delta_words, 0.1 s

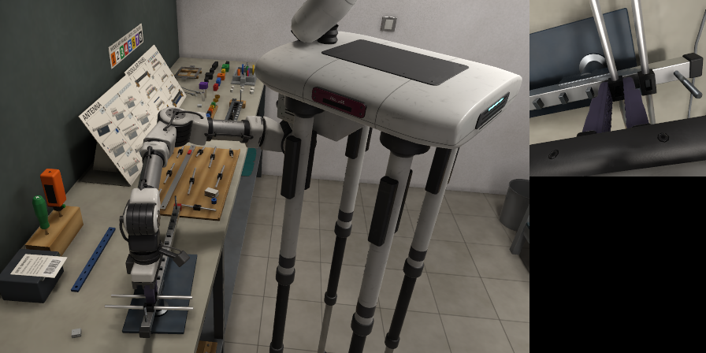R -233 812 752, 0 100 -1, 1 -1 -100, 15. Base. Camera 917, 2 53 85, 100 -4 0

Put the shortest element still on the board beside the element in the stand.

R down 3 tipaway 0 close 15 B500500500
